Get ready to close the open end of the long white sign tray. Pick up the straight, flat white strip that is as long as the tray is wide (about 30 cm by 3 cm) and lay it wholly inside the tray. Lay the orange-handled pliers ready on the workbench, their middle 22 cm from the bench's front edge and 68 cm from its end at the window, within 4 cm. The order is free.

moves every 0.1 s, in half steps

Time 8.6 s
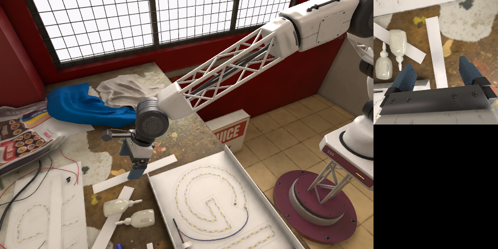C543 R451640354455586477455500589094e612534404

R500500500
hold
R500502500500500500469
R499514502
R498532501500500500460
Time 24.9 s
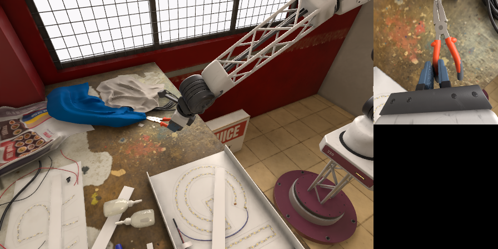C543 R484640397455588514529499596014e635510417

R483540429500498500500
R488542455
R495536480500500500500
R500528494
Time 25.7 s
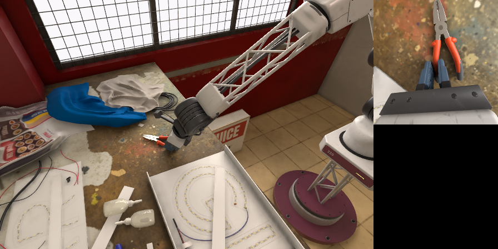C543 R481651386456589514529499596014e628517410

hold
R500500500500500500514
hold
hold
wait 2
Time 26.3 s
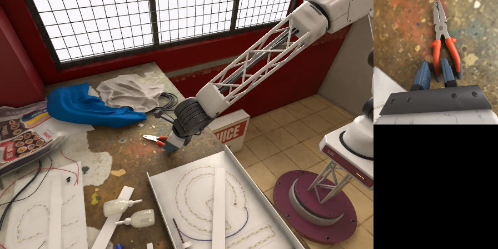C543 R481651386456589514529499596028e628517410

hold
R500498500
R502484501
R506466500500500500508
R516446496501500502500
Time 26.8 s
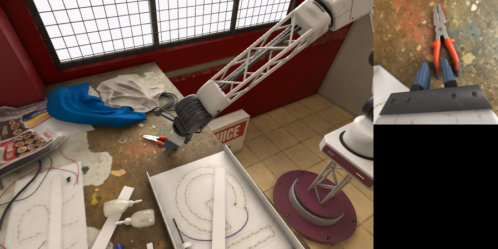C543 R482649386456589514529499596028e630515411

R525432493501500504534
R539422488500500506500
R550422485502500509540
R552426484503500511540
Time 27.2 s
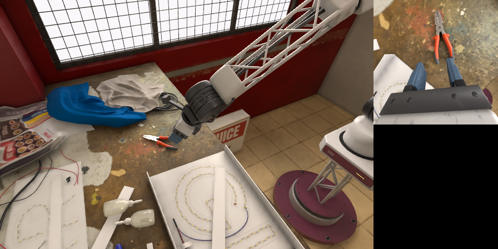C543 R490632384451586515529500596053e642506412

R548436485502498509540
R539450488500498506526
R527462493501500504500
R513482498
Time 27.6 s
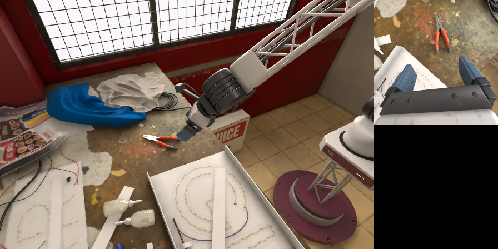C543 R498621381446583515528501596094e654500413

R504494499
hold
hold
hold
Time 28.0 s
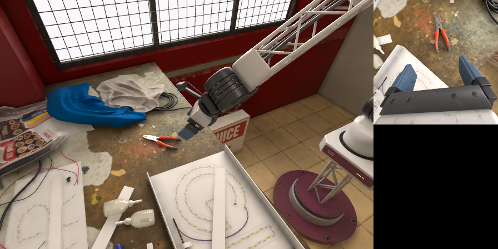C543 R499620381446583515528500596094e655499413

hold
hold
hold
hold
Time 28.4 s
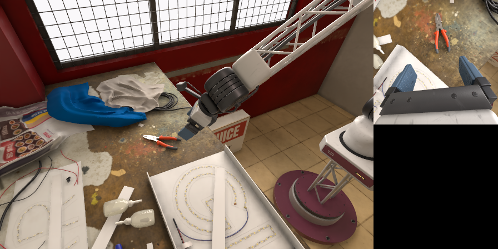C543 R499620381446583515528500596094e655499413

done
